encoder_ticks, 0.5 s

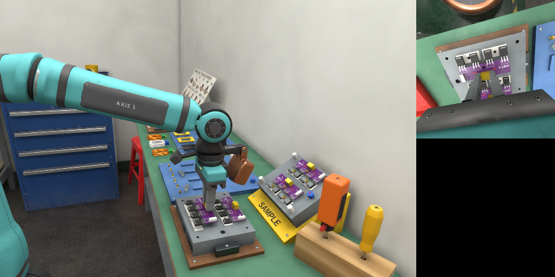R joints 50 -8 114 0 74 -8, 380 -385 70, 0 0 -100, 68 74 0, 19. Base. Camera -185 -689 497, 82 45 -36, 49 -87 3
2622,1953,3345,2049,2895,1959,19,0,0,2048

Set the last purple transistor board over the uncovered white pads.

2622,1955,3353,2050,2884,1959,14,0,0,2048
